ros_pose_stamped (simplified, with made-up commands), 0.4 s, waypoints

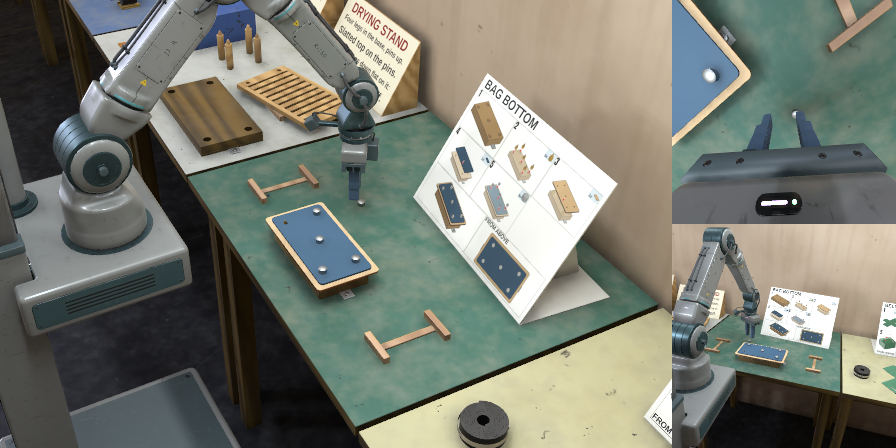R 549 -59 56, -1 0 -100, 56 83 -1, 34. Base. Camera -190 -1349 1090, 38 70 -60, 88 -48 0
pose: {position: {x: 0.5489, y: -0.0588, z: 0.0559}, orientation: {x: -0.292, y: -0.956, z: 0.003, w: 0.005}}
gripper: {position: 0.0342}
base: {forward: 0.0000, left: 0.0000, turn_left: 0.000}

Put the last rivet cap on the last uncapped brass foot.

pose: {position: {x: 0.5714, y: -0.0528, z: 0.0468}, orientation: {x: -0.297, y: -0.955, z: 0.001, w: 0.003}}
base: {forward: 0.0001, left: 0.0000, turn_left: 0.001}
